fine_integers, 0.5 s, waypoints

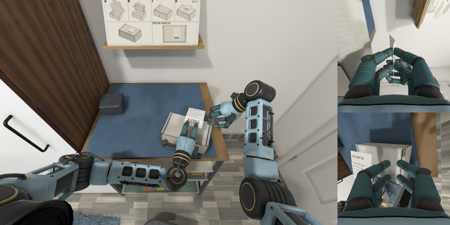R 560 -79 151, 7 46 -88, -6 -88 -46, 12, tips 18 -14 131, 19 14 131, -19 14 131, -19 -14 131. L 497 13 173, 100 -9 3, -3 0 100, 0, tips 19 5 130, 19 -5 130, -19 -4 131, -19 5 130. Base. Head 14 48. Camera 130 19 647, 65 16 -74, 24 -97 0
56041,-7884,15131,-26569,1084,-708,1200,1837,-1406,13090,1857,1414,13132,-1857,1404,13106,-1857,-1384,13140,49716,1303,17342,12250,11224,11591,0,1861,456,12984,1857,-501,13020,-1857,-437,13101,-1857,512,13019,0,0,0,2430,8372

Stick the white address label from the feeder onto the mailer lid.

56088,-7843,15132,-26548,1053,-753,1176,1837,-1401,13093,1857,1405,13137,-1857,1401,13109,-1857,-1376,13144,49810,1826,15634,13120,12021,11023,0,1858,-2147,11277,1857,3199,9620,-1857,3563,9501,-1857,-3271,9698,5,-3,-1,2435,8371
